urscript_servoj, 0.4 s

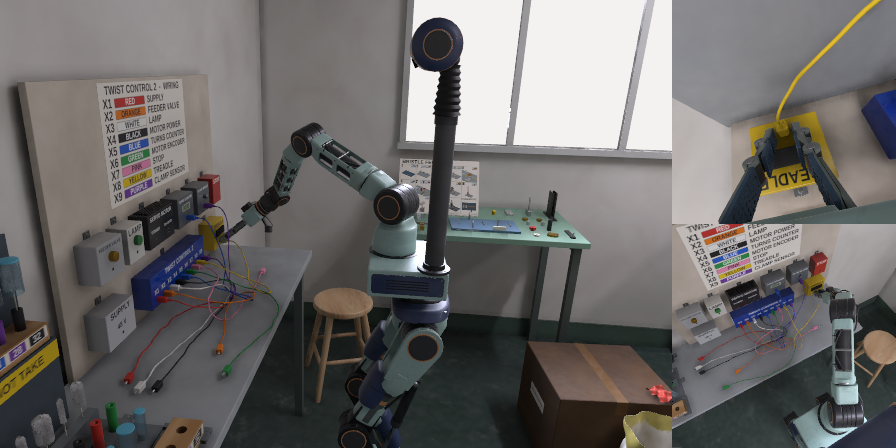R joints 26 59 -21 84 -73 -41 59, 683 -364 93, 77 -1 -64, 1 100 0, 27. Torso joints 382. Base. Camera 45 1430 744, 11 -95 -30, -99 -12 2
servoj([0.4537, 1.0366, -0.3594, 1.4606, -1.2794, -0.7130, 1.0306])
rq_move(205)
set_torso([0.382])
set_base([0.000, 0.000, 0.0000])

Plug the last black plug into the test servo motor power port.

servoj([0.4706, 0.9483, -0.3740, 1.5855, -1.2813, -0.7545, 0.9718])
